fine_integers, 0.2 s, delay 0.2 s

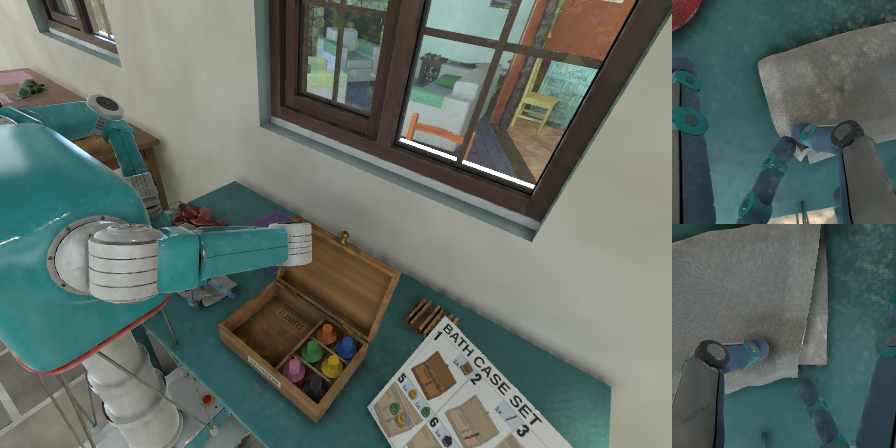R 236 -69 29, 4 4 -100, -84 -54 -6, 37, tips 0 -26 123, 96 0 108, 0 25 123, -96 0 109. L 269 144 72, 5 -6 -100, 55 -83 7, 1, tips 0 18 122, 85 0 118, 0 4 121, -76 0 121. Base. Camera -80 -699 811, 67 42 -61, 59 -80 10
23578,-6900,2929,-27084,14870,-328,3730,0,-2574,12318,9638,0,10844,0,2496,12334,-9623,0,10858,26937,14392,7191,29441,8779,449,77,0,1804,12194,8492,0,11757,0,387,12146,-7565,0,12138,0,0,0

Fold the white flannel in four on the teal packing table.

23722,-8176,6282,-27082,14865,-330,3934,0,-2650,12339,9652,0,10831,0,2640,12372,-9616,0,10883,26936,14387,7192,29442,8779,449,0,0,-176,10965,8476,0,11804,0,2977,9793,-7529,0,12154,-2,-1,4
